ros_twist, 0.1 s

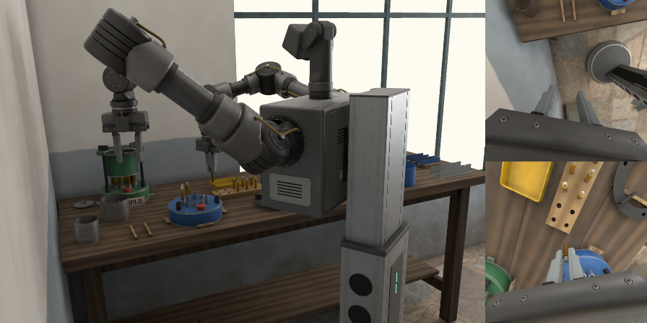R 598 -173 140, 0 0 -100, -99 -12 0, 10. L 432 350 320, 0 0 -100, -80 -61 0, 41. Base. Camera -462 1057 582, 58 -78 -25, -81 -59 -3

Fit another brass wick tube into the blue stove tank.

right_twist: {linear: {x: -0.024, y: 0.212, z: 0.032}, angular: {x: 0.00, y: 0.00, z: 0.00}}
right_gripper: {position: 0.000}
left_twist: {linear: {x: 0.000, y: 0.000, z: 0.000}, angular: {x: 0.00, y: 0.00, z: 0.00}}
left_gripper: {position: 0.041}
cmd_vel: {linear: {x: 0.000, y: 0.000}, angular: {z: 0.00}}
